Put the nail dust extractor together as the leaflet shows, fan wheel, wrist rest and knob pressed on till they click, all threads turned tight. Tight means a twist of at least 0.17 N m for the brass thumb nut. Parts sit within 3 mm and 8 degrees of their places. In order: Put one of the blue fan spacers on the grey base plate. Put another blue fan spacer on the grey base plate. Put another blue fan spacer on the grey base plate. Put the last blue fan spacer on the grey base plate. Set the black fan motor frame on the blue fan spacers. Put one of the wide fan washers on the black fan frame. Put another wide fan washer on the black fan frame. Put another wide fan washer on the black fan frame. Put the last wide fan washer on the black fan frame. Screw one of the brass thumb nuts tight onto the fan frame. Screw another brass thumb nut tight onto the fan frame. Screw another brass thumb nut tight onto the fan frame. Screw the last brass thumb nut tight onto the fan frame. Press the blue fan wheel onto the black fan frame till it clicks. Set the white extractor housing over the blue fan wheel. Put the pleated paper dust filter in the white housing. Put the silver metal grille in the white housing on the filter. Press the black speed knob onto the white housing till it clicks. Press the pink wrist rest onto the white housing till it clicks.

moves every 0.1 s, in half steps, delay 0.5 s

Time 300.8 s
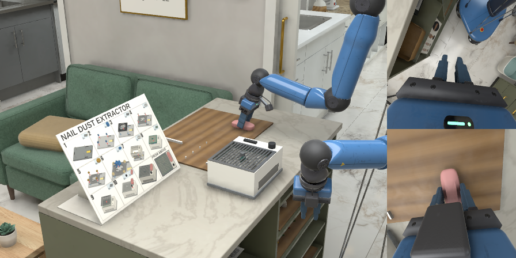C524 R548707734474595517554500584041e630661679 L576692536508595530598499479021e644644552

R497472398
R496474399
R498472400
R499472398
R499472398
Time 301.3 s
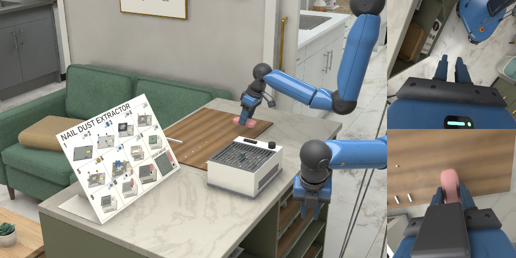C524 R548697712474595517554500584041e635662673 L576692536508595530598499479021e644644552

R497472398
R497472398498498499500
R496472399
R496472401
R497480414
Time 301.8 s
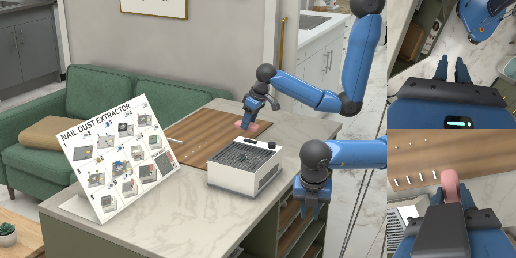C524 R548690684474595517554500584041e638662670 L576692536508595530598499479021e644644552

R498490433
R499494458
R499498481
hold
hold
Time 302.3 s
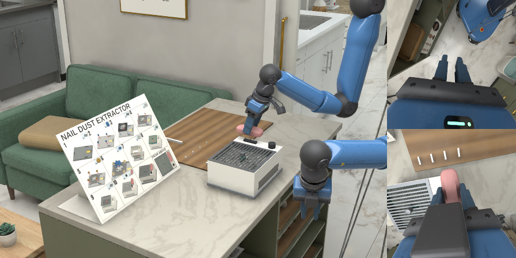C524 R547682657474595517554500584041e631662667 L576692536508595530598499479021e644644552

R500498500
hold
hold
hold
hold
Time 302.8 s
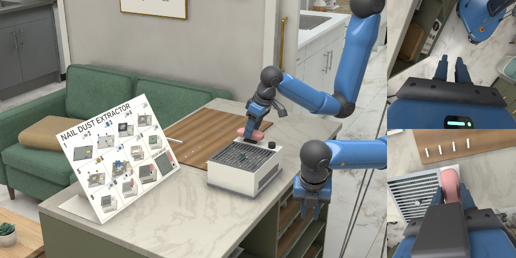C524 R547682651474595516554500584041e630661665 L576692536508595530598499479021e644644552

R502514501
R502526501
R502526501
R500518500
R500510500
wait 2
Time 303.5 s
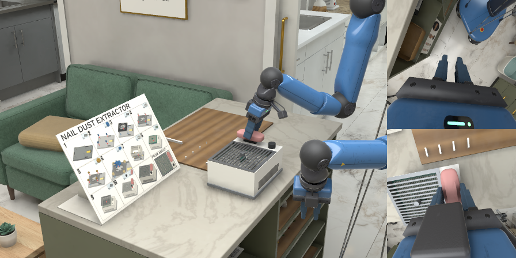C524 R547685651474595516554500584041e631661666 L576692536508595530598499479021e644644552

R500508500500500500500
R500516500
R500522500
R500526500
R500526500
hold
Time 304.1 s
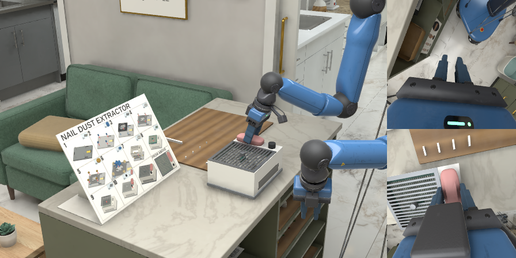C524 R547687651474595517554500584041e632662666 L576692536508595530598499479021e644644552

hold
R500518500
R500510500
R500502500
R501496498
R501494498
hold
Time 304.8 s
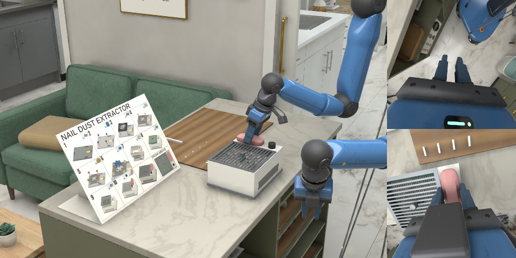C524 R547688651473595517554501584041e632662666 L577692536507595530598499479021e644644552

hold
hold
R500498500
R500500500498500499513
hold
